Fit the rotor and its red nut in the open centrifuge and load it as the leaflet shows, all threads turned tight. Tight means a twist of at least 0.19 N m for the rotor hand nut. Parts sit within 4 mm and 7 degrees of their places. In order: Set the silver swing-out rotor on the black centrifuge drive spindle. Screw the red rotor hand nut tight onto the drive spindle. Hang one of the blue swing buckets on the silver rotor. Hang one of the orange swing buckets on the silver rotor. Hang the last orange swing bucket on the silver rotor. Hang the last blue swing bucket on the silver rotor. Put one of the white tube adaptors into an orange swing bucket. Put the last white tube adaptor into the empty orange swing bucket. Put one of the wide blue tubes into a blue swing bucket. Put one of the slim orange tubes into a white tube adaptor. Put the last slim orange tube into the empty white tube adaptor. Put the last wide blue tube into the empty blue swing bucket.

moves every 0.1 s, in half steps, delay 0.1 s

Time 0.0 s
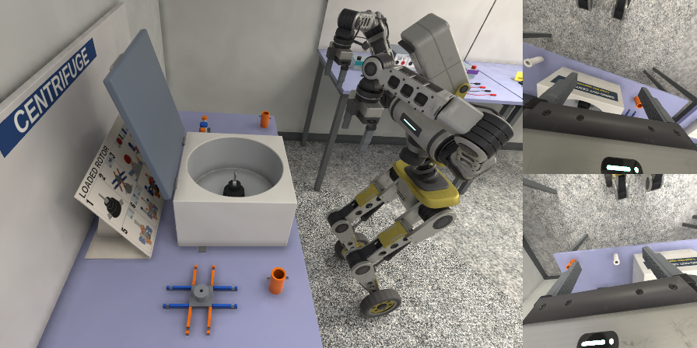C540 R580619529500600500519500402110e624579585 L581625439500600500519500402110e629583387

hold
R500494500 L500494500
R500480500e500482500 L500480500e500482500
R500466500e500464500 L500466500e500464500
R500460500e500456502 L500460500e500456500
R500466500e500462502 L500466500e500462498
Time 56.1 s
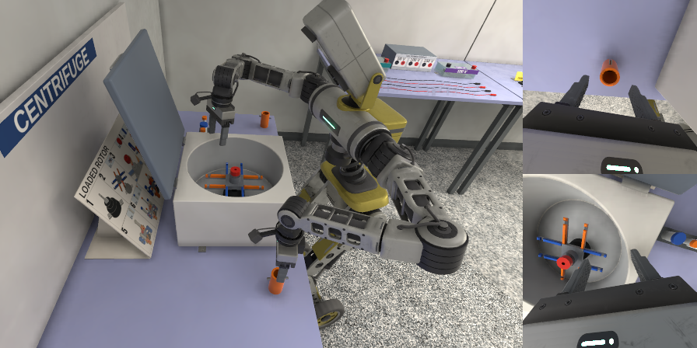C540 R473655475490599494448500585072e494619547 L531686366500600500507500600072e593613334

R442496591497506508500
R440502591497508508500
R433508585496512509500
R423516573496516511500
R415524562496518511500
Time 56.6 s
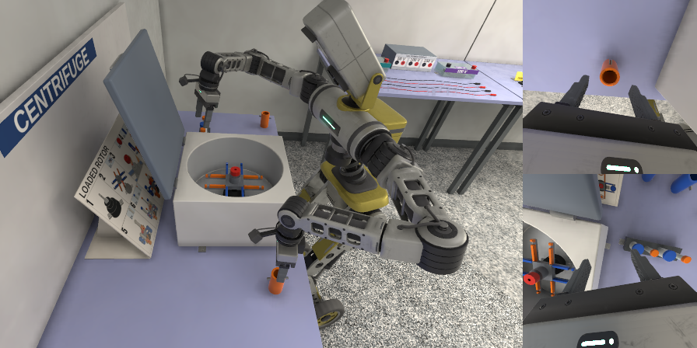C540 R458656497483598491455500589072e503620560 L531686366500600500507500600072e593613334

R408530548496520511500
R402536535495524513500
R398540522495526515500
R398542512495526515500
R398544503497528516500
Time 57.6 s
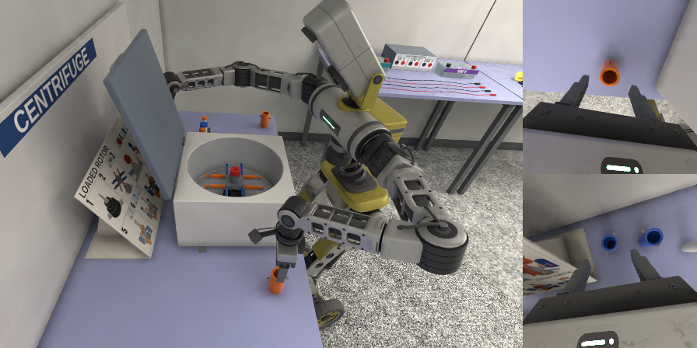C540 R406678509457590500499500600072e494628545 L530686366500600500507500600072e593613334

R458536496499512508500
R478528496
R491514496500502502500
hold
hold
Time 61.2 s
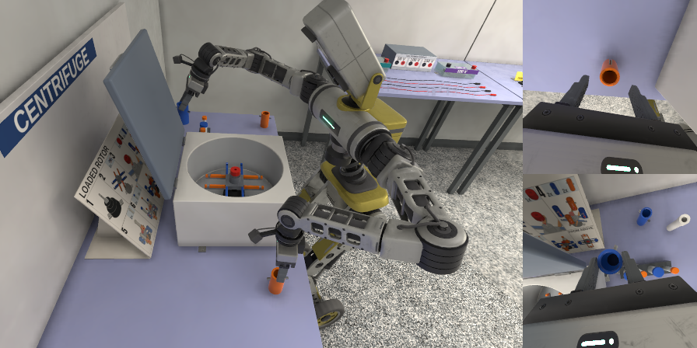C540 R442644502453588494486500599042e505620563 L531686366500600500507500600072e593613334

R565450433500486498500
R565466423500486498500
R561480414500486500500
R558494409500486500500
R554506406498486500500
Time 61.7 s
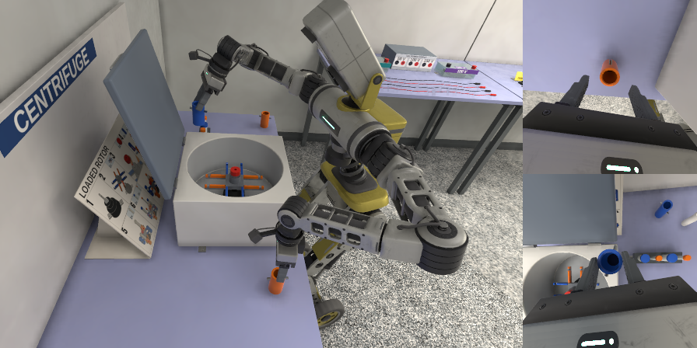C540 R459634482454588488473499596042e500613555 L530686366500600500507500600072e593613334

R550514406498488500500
R548520405500488500500
R548524405500488500500
R548528407500486500500
R547530409500486500500e479496425
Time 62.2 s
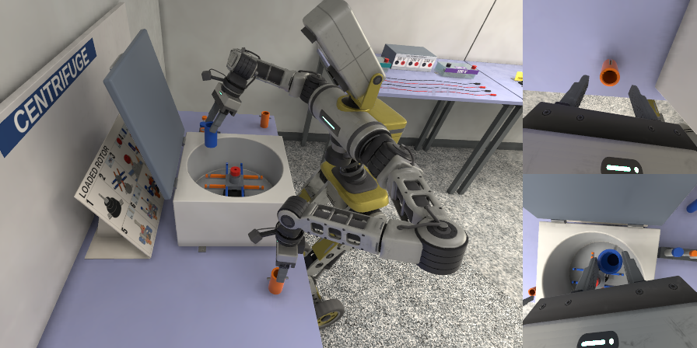C540 R473639456456588483463500593042e490612536 L530686366500600500507500600072e593613334

R549532411498486500500
R553536414498486500500
R556544419500486500500
R554550427500486500500
R550552438500486500500
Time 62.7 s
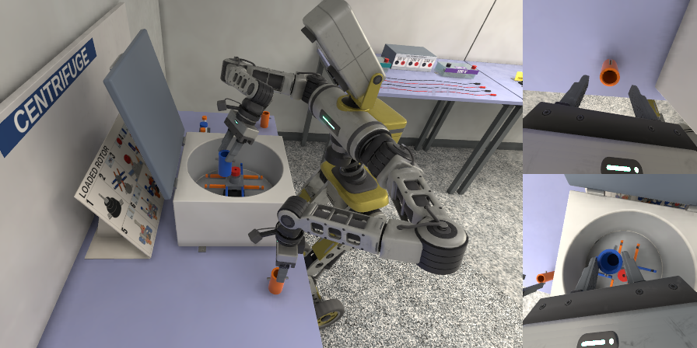C540 R487649433459588477451500587042e486613515 L530686366500600500507500600072e593613334

R542550449500488500500
R529540467500492500500
R515528483
R505512495498498500500
hold
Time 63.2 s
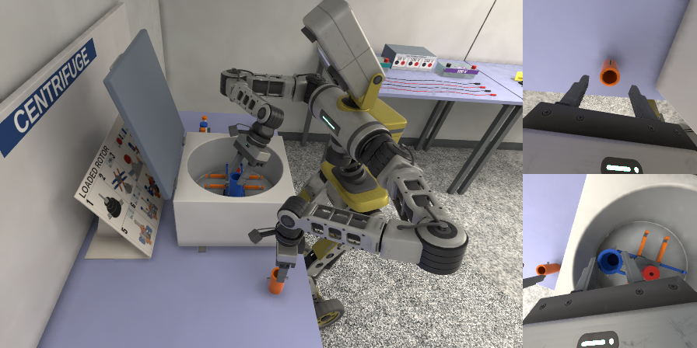C540 R495660423461588474444500583042e486619503 L530686366500600500507500600072e593613334

R500498500
hold
R500500500
R498508500
R498518500500500498500
R500526500
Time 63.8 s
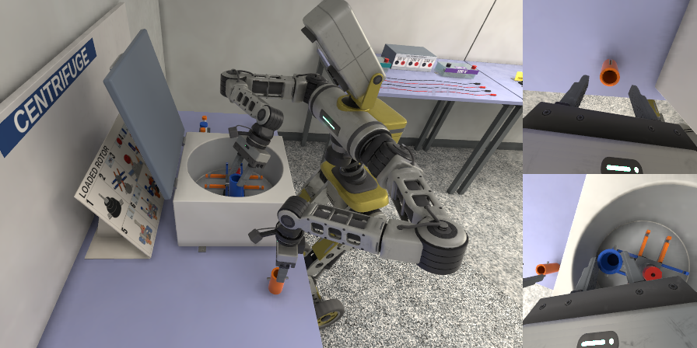C540 R495662423461588473444500583042e486620503 L530686366500600500507500600072e593613334

R500534500
R500546500
R500552500
R500548500
R500536500
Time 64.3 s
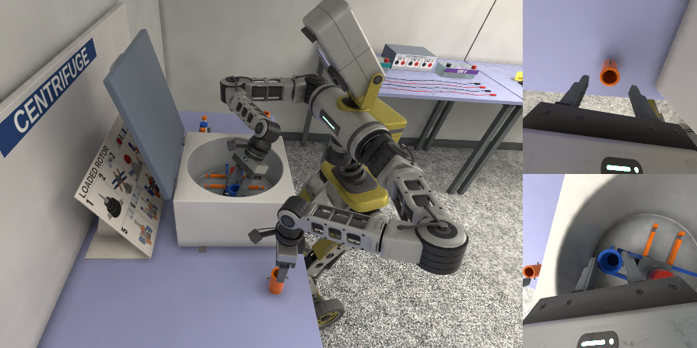C540 R495674423462589474444500583042e486627503 L530686366500600500507500600072e593613334

R500526500
R502518500
R502510500
hold
R500500500
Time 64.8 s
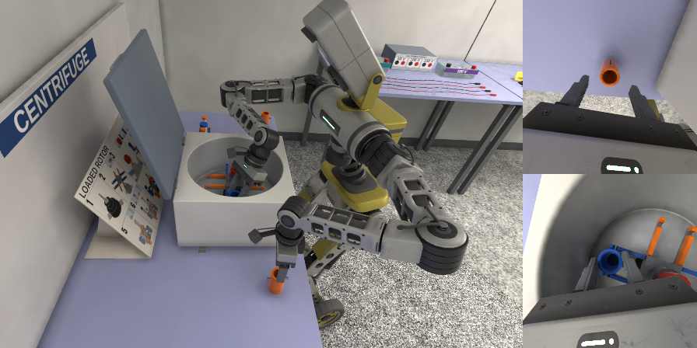C540 R495679423462588474444500583042e487630503 L530686366500600500507500600072e593613334

hold
R500500500500500500514 L500502500
L500514500
L500528500
L500540500
R500498500 L500546500
R500482500 L500538500
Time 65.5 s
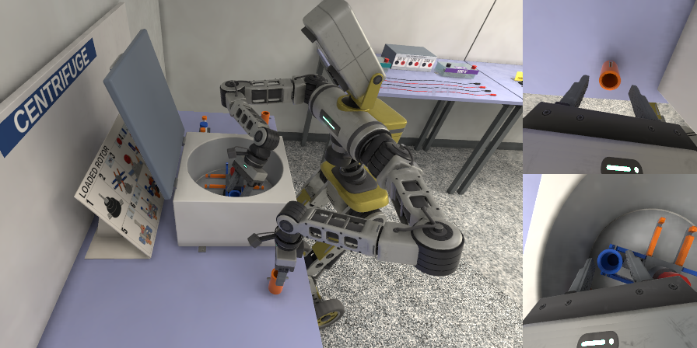C540 R495679423462588474444500583056e487630503 L531693366500600500507500600072e590615334

R497460506500500498500 L500526500500500500464e498516498
R489440526503500496500 L500512500
R480428551503500494516
R472434572503498494500
R468444584505498495500
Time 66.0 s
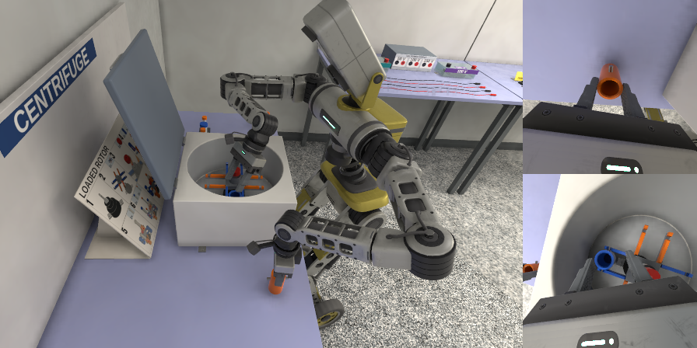C540 R492665430464590475444501583072e486622514 L531698366500600500507500600041e590617334

R467454591505498493500 L500500500500500502493
R466460595505498493500e518480599 L500498500
R470470598505498493500e526482598 L500490500
R475474601505498495500 L497476504500502500500
R485482605505498493500 L494458511500510500500
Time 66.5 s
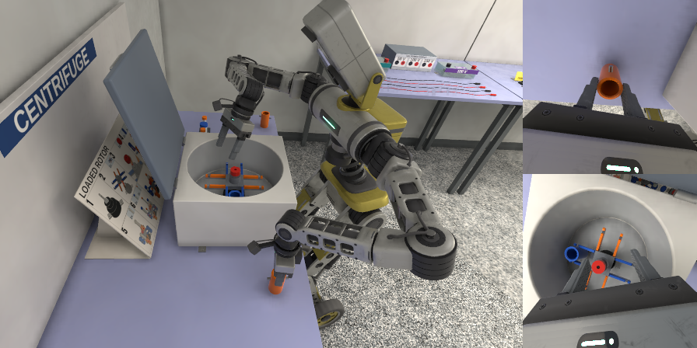C540 R484654456470593478442501581072e492617541 L531696366500600500507500600041e591617333

R496490609505498493500 L490442519498518500500
R504500609507498493500 L485422528498528500500
R512506608507498493500 L481406535500534498500
R519512607505498493500 L479400537500536498500e472458509
R525516606505498493500 L479398537500536500500e471452513
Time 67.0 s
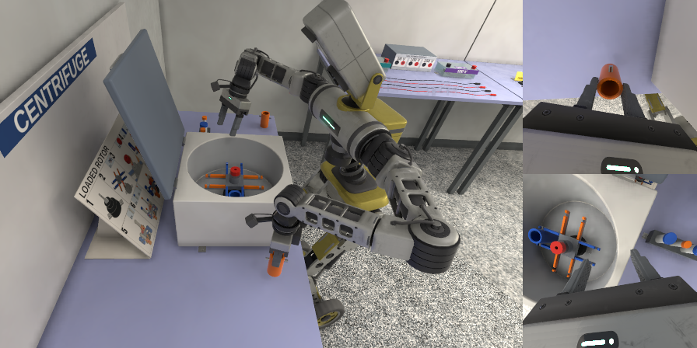C540 R484652482476595482440500580072e505619562 L527679372500600500526500596041e588612334

R530520603505498493500 L479398539500536500500e471450515
R534524602505500493500 L481402539500538500500
R538528601505500493500 L480410543500538500500
R541528599505498493500 L481418547500536500500
R539528599505498493500 L484430556500536500500
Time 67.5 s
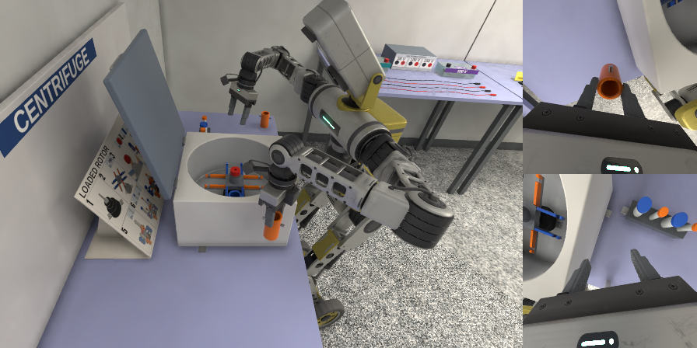C540 R492658510482597485439501579072e533620582 L522653382500600500558500582041e579600339

R538528601505498495500e624502521 L485444560500538500500
R540528601507498495500 L488458567500538500500
R539528599507498495500 L488472575500538500500
R539528599505498493500 L489486581502538500500e448474539
R538528601505498493500 L492500588502536500500e447476545
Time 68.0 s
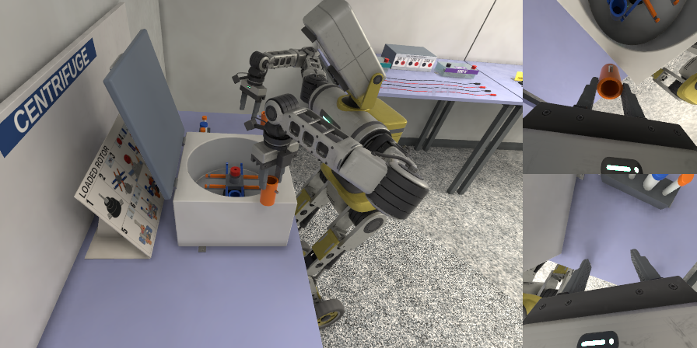C540 R503666537487599490438500578072e567620587 L518639400500600499583500556041e566591347

R540528601505498493500 L495512595500536500500
R541528599507498493500 L498524599500538500500
R539528599507498495500e561500479 L497532601502538500500
R539530599505498495500e550506481 L498540599502536500500
R539532599505498493500 L496546597500536500500
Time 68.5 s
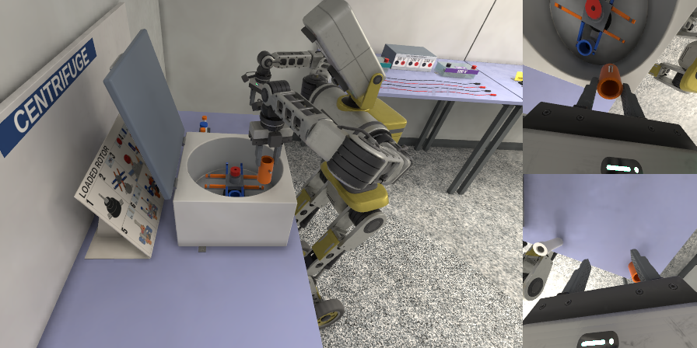C540 R514674564493600494436500577072e588619581 L517643425500600500597500524041e550588361

R537534596507496493500 L498552589500536500500
R535536588507496495500 L498558567502532500500
R531536575505498495500e509506496 L498556544502524500500
R521532551 L500544522500516500500
R511524528502500498500 L501530508500508500500
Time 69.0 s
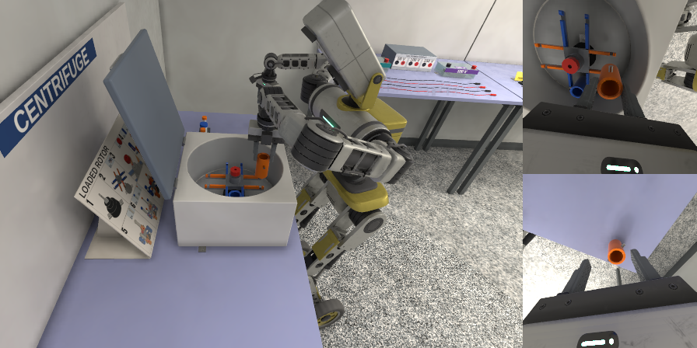C540 R524684590500600499434501576072e595619578 L516659447500600500600500492041e535594378

R504512511 L502514500500504500500
R502504502 L500504498
hold
hold
L498508500
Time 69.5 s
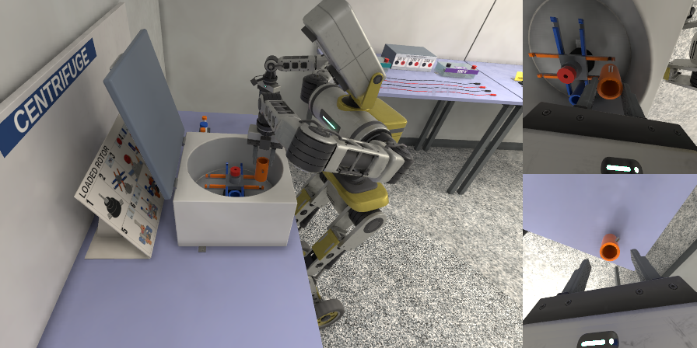C540 R525687592500600500434500575072e595619578 L516662447500600500599500489041e534595378

L498518500
L498528500
L500534498
L500544500e493516503
L500552500e491520504
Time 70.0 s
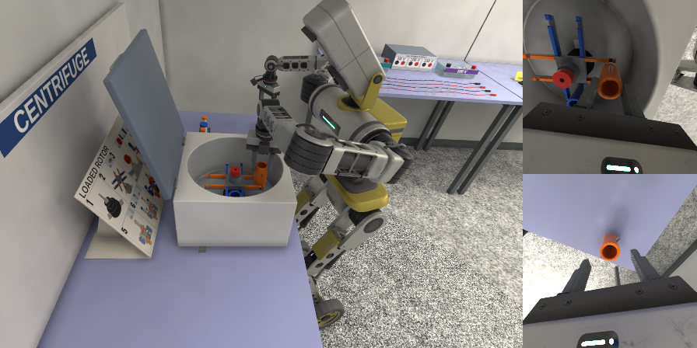C540 R525687592500600500434500576072e595620578 L516669447500600500599500490041e533599379

L500546500e491522502
L500536500e493516503
L500526500
L500518500
L500510500
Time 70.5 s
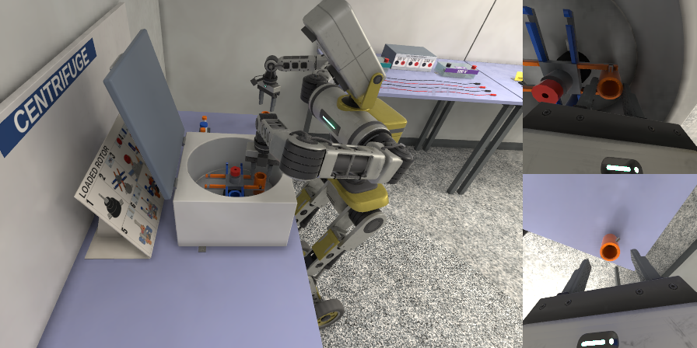C540 R525686592500600500434500576072e595619578 L516679447500600500599500490041e531603380

hold
hold
hold
R500512500 L500500500500500500515
R500526500
R500540500
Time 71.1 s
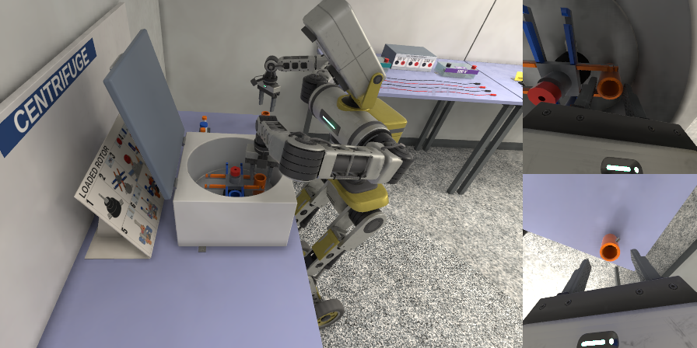C540 R525687592500600500434500575072e595620578 L516680447500600500599500490056e531603380

R500544500 L500498500
R500538500e491516502 L500486500
R500526502500500500464 L500470498
R502512500 L498458487500504500500
R500502500 L497448475500510500524
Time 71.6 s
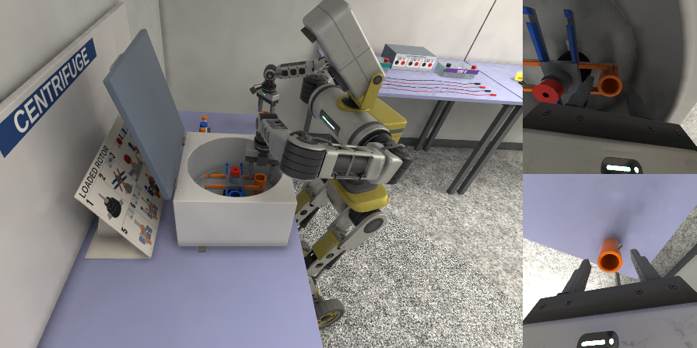C540 R525698593500600500434500576048e593623579 L516675446500600500599500489056e532601378

L493436460500518500500
L494426446500524500500
R500500500500500500492 L507430432500526498500
R500498500 L520442422500528498500
R500490498 L537458419500528500500e566488429
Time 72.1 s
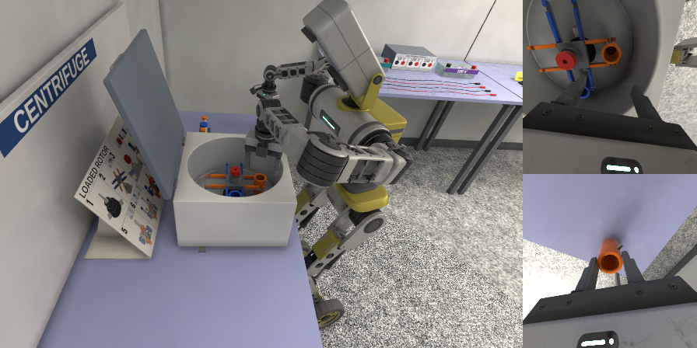C540 R525698593500600500434500576041e593623579 L516658432500600500595500470080e544596363

R499480496 L548474417498526500500
R494472479500504500500 L556486415498524500500
R485466459500510500500 L558492419500524500500
R477456437502516500500e493492503 L554494429500522500500
R472448422500520500500e487496506 L544496441498518500500
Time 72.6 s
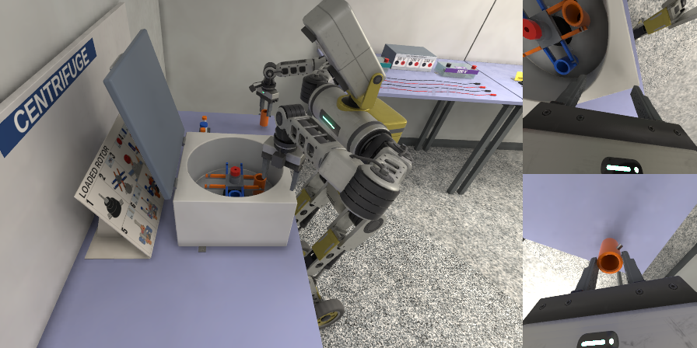C540 R524692588500600500437500578041e593620579 L528652412500600501587501450080e561597347

R469446415500520500500e473498511 L530498459498512500500
R469448415500520500500e463496513 L519498475498506498500
R469448415498522500500e456498516 L508500489
R469448413498522500500e444498518 L503502496
R469446413500522500500e431500520 L498498498500500500500
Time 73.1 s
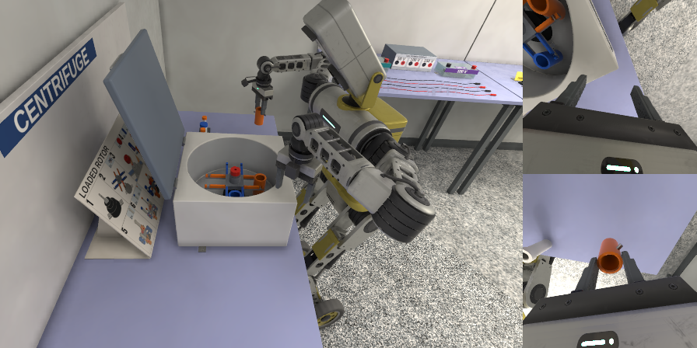C540 R516678566500600500453500588041e586619582 L536652402500600500581500442080e572600340

R469446413500522500500e421504520 L500498500
R469448415498522500500
R469450415498522500500
R469448413500522500500
R469446413500522500500
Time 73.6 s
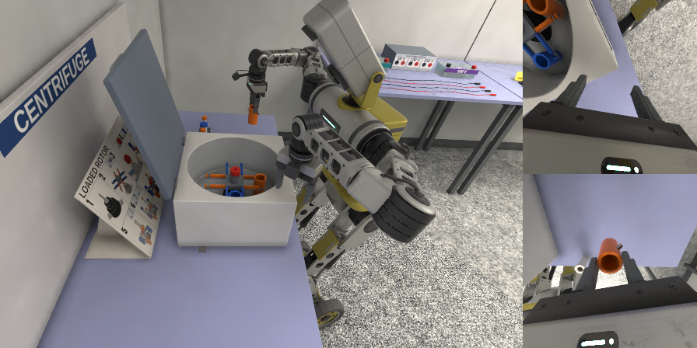C540 R507664542500600500471500596041e563619587 L536652402500600500581500442080e573600340

R469446413500522500500
R469448415498522500500
R469448413498522500500
R467450413500522500500
R468454411500522500500
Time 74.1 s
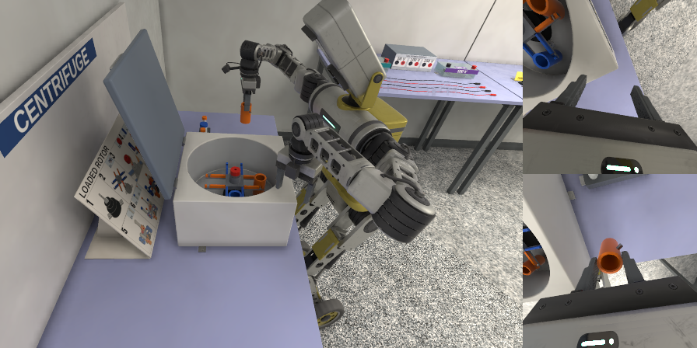C540 R499649519500600500491500600041e529619580 L536652402500600500581500442080e572600340

R468460407500522500500
R467468404500522500500e415468419
R465476402500524500500e437446423
R465486402498524502500e453438424
R465498402498524502500e461446426
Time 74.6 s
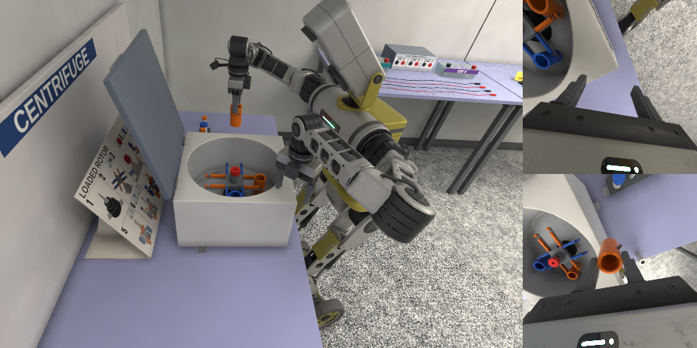C540 R490639493501600501512499599041e503611559 L536652402500600500581500442080e573601340

R465514402500524502500e462464422
R465528404500524502500e462484418
R466540408498522500500e466500420
R467548413498522500500
R467556415498522502500
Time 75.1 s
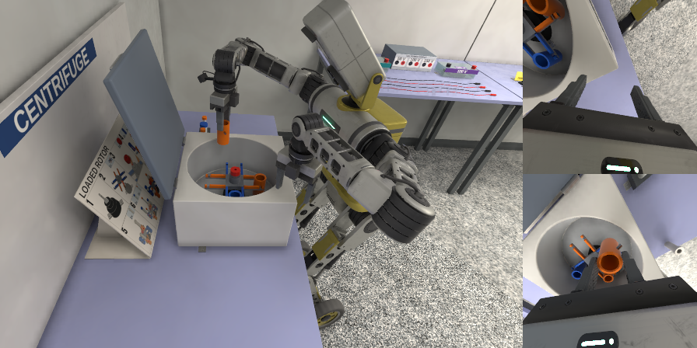C540 R480645465501600500536499593041e491604533 L536651402500600500581500442080e573600340

R469558415498520502500
R473554426500518500500
R478548441500516500500
R485538461498510502500
R491526480498506502500
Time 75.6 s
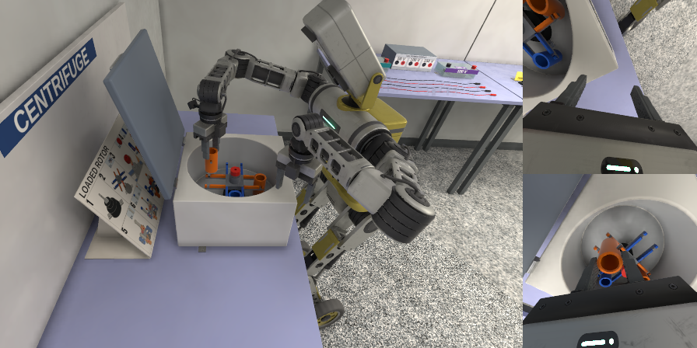C540 R473658447500600501550499586041e487608517 L536652402500600500581500442080e573600340

R495514493 L500500500
hold
hold
hold
R500508502
R500518500502500498500
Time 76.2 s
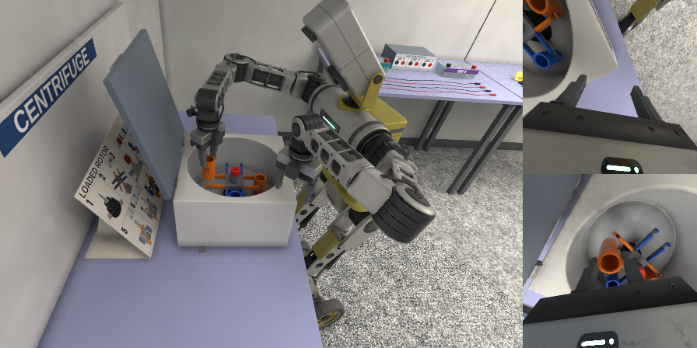C540 R472661444500600500553500585041e487610515 L536652402500600500581500442080e573601340

R500528500
R500534500
R500544502
R500552500
R500548500
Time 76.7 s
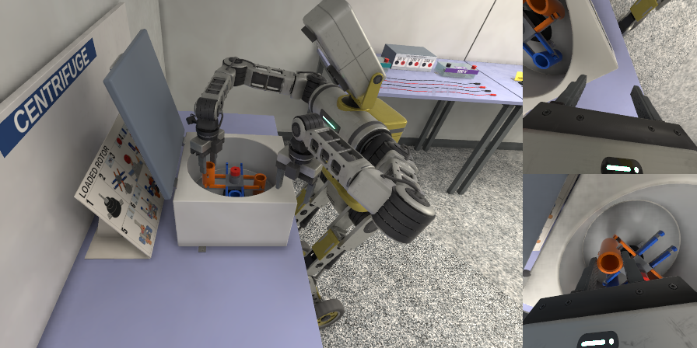C540 R472670444500600501553499585041e486614514 L536652402500600500581500442080e573601340

R502536500
R502526500
R500520500
R500510500
hold
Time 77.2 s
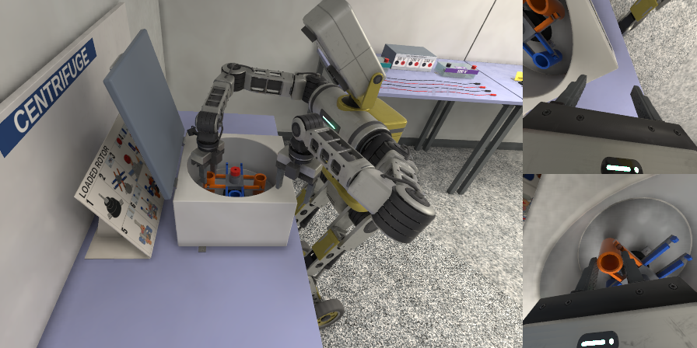C540 R472680444501600501553499585041e486618514 L536652402500600500581500442080e573601340

hold
hold
hold
hold
hold
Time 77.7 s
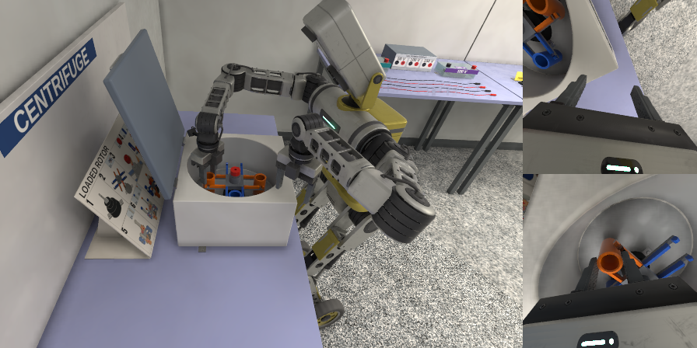C540 R472680444500600501553499585041e486618514 L536652402500600500581500442080e573601340

hold
hold
hold
R500500500500498500514
hold
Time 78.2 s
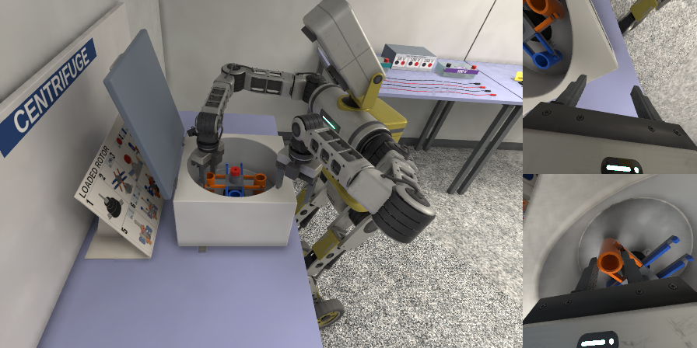C540 R472680444500600501553499585041e486618514 L536652402500600500581500442080e573601340

hold
hold
hold
R500486500
R500466502500498502500
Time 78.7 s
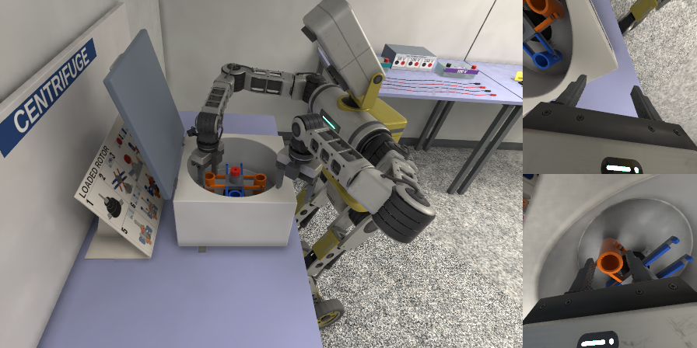C540 R472680444500600501552499586055e486619514 L536652402500600500581500442080e573601340

R498442520501494504500
R496428544503490505517
R493428568505488507500
R495438584504486509500
R495448595504484509500e523472586
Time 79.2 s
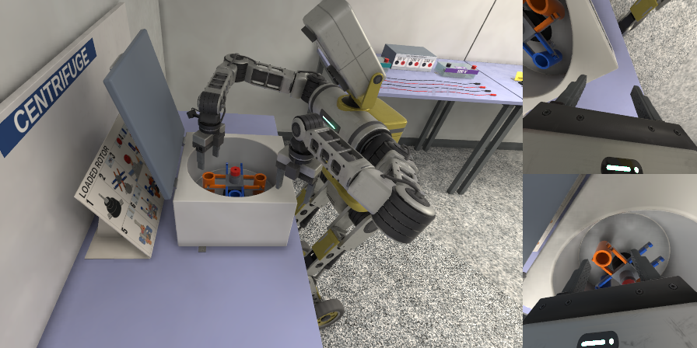C540 R471665453496600502546500589072e487611522 L536652402500600500581500442080e573601340

R492456600504484509500e529478587
R483466601504484509500e533490585
R473474601504484511500
R461486599506482511500
R450496594504482511500
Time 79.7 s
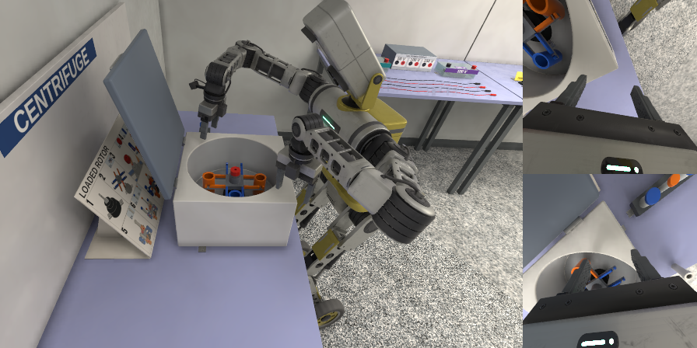C540 R467653482485599505530500595072e497608550 L536652402500600500581500442080e573601340

R437508586504482511500
R430518581504482513500
R423526573504482513500
R419530566502482511500
R418536560502484511500e508512512
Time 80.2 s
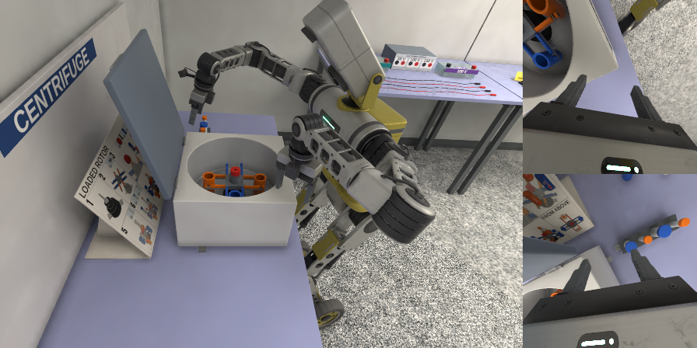C540 R448657504474596504514500599072e504614561 L536652402500600500581500442080e573601340

R416538556500484512500e505508507
R415540553500484512500
R413542551500484510500
R414542549500484512500
R414542549500484512500
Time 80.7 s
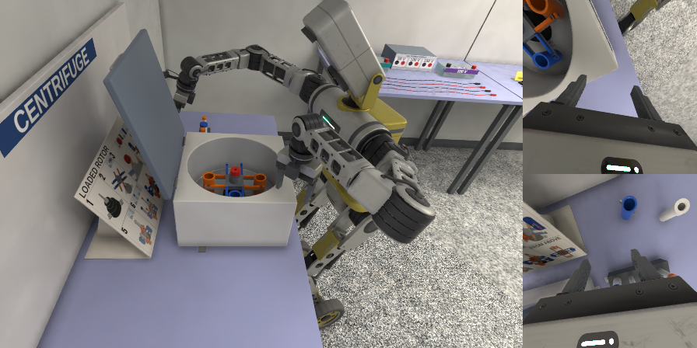C540 R426668519465594500499500600072e504617561 L536652402500600500581500442080e573601340

R416542549500484512500
R416544545498484512500
R423546541498486512500
R435546533498488510500
R456538520499490508500
